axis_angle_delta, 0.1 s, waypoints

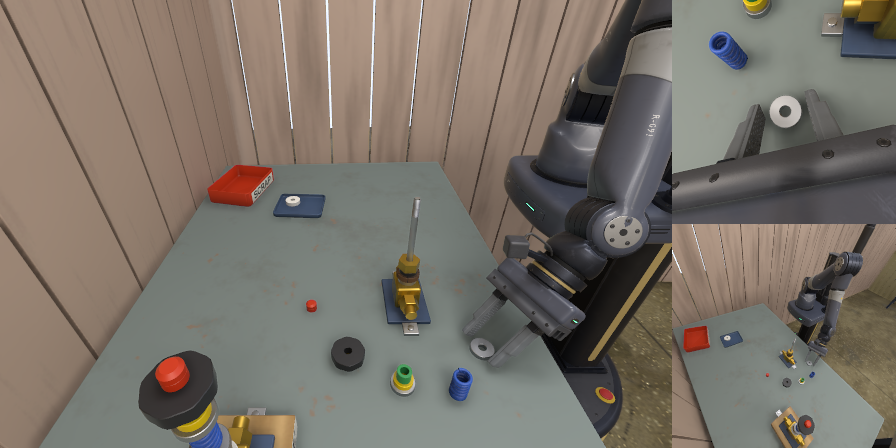R 367 398 17, 59 23 -77, 38 -93 1, 45. Base. Camera 567 712 444, 4 -83 -56, -100 -2 -3

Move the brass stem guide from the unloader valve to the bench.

position: 0.0 0.0 0.2; rotation: 0.20 0.93 -0.31 0.1
base: 0.0 0.0 0.0
